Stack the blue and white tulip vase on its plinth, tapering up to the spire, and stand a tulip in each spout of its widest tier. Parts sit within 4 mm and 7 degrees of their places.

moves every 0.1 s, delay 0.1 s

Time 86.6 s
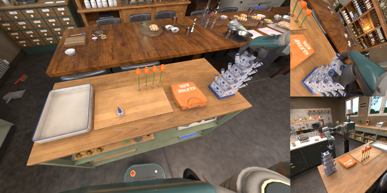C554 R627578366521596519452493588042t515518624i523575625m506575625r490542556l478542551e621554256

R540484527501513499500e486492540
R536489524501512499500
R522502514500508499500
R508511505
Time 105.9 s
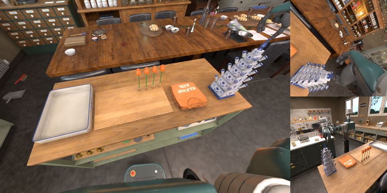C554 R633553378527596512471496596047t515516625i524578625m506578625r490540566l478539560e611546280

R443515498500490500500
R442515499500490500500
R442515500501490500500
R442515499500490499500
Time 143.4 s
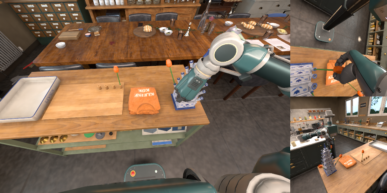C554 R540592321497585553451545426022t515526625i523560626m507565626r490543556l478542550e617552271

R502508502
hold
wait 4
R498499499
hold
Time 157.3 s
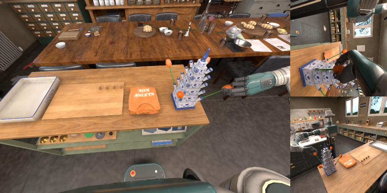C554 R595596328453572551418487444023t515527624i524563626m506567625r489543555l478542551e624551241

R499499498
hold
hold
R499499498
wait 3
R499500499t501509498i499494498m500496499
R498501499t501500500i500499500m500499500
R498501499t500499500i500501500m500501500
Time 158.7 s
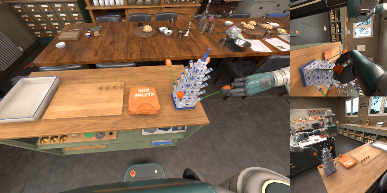C554 R595596328453572551418487444029t515524625i524566626m506570625r489543555l478542551e624551241

R504485495t500491500i500512500m500510500
R506476492m500506500r500498507l501498506
R507470489t500501500i500500499m500498500r500500504
R502464485t500498500i500503500m500501500r500500504l500500503
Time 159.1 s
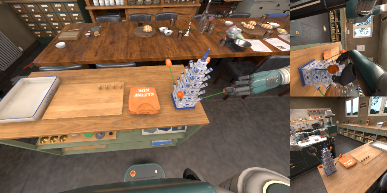C554 R598589326454572551418488444047t515516625i524578626m506578625r490541562l478540556e624550238

R496460482t500492500i500509500m500508500l500500502
R490459481t500485500i500514500m500515500r500500502
R488463482t500483500i500516500m500517500
R490471485t500484500i500517500m500517500r500499501l501500501
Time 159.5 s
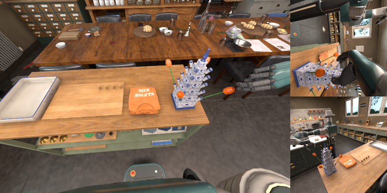C554 R596573320454572552418488444068t515506625i524588626m506588626r490541565l478539559e624549232

R493481490t500485498i500515499m500515500r500499501
R496490495
hold
hold
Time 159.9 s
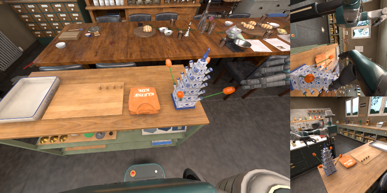C554 R594566316454572551418488444096t515489623i524605625m506606626r490540566l479539559e624548230

hold
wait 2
R498500500
hold
hold
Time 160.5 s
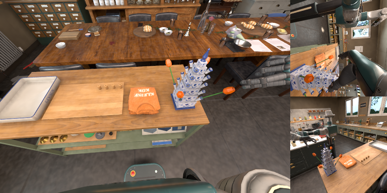C554 R594566317454572551418488444096t515488623i524605625m506606626r490540566l479539559e624548230

hold
hold
hold
hold
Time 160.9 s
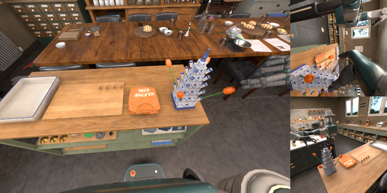C554 R594566317454572551418488444096t515488623i524605625m506606626r490540566l479539559e624548230

hold
hold
hold
hold
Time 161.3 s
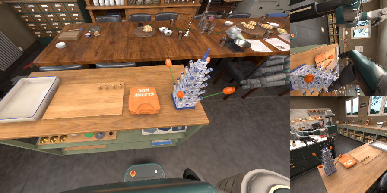C554 R594566317454572551418488444096t515488623i524605625m506606626r490540566l479539559e624548230

done
